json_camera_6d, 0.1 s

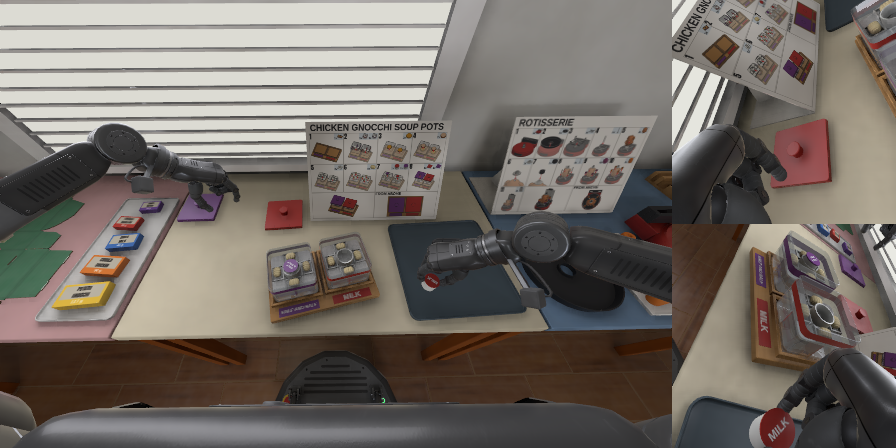R 226 130 524, 0 62 79, -97 -19 15, 18, tips 15 23 124, 15 69 126, 7 44 67, -10 40 59, -21 40 54. L -294 -55 581, 0 61 79, -86 40 -31, 33, tips 15 -13 124, 15 -80 125, 6 -43 74, -10 -41 66, -21 -39 60. Base. Head -1 50. Camera 587, 0 -62 -79
{"right": {"position": [0.226, 0.130, 0.524], "rotation": [-0.246, 0.764, -0.597, -0.969, -0.195, 0.150], "gripper": 0.018, "thumb": [0.015, 0.023, 0.124], "index": [0.015, 0.069, 0.126], "middle": [0.007, 0.044, 0.067], "ring": [-0.010, 0.040, 0.059], "little": [-0.021, 0.040, 0.054]}, "left": {"position": [-0.294, -0.055, 0.581], "rotation": [0.505, 0.683, -0.527, -0.863, 0.403, -0.305], "gripper": 0.033, "thumb": [0.015, -0.013, 0.124], "index": [0.015, -0.080, 0.125], "middle": [0.006, -0.043, 0.074], "ring": [-0.010, -0.041, 0.066], "little": [-0.021, -0.039, 0.060]}, "base": [0.000, 0.000, 0.000], "head": [-0.010, 0.873]}

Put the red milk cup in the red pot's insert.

{"right": {"position": [0.186, 0.101, 0.510], "rotation": [-0.250, 0.762, -0.598, -0.968, -0.198, 0.153], "gripper": 0.003, "thumb": [0.016, 0.030, 0.123], "index": [0.016, 0.063, 0.124], "middle": [0.007, 0.044, 0.065], "ring": [-0.010, 0.041, 0.059], "little": [-0.021, 0.040, 0.053]}, "left": {"position": [-0.294, -0.055, 0.582], "rotation": [0.505, 0.683, -0.528, -0.863, 0.403, -0.305], "gripper": 0.034, "thumb": [0.015, -0.013, 0.124], "index": [0.015, -0.081, 0.125], "middle": [0.006, -0.044, 0.073], "ring": [-0.010, -0.041, 0.066], "little": [-0.021, -0.039, 0.060]}, "base": [0.000, 0.000, 0.000], "head": [-0.010, 0.872]}
